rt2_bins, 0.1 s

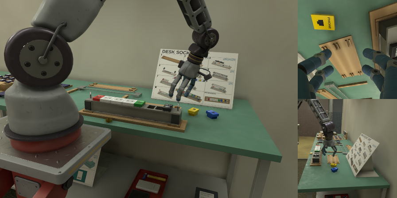R 741 -265 98, 9 31 -95, -96 29 1, 58, tips 19 -37 146, 18 37 146, -18 37 147, -18 -37 147. Base. Camera -65 -368 322, 91 27 -30, 30 -95 4

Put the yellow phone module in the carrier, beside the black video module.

0 136 118 122 129 128 124 138 128 128 128 128 128 128 128 128 128 128 128 128 128 128 128
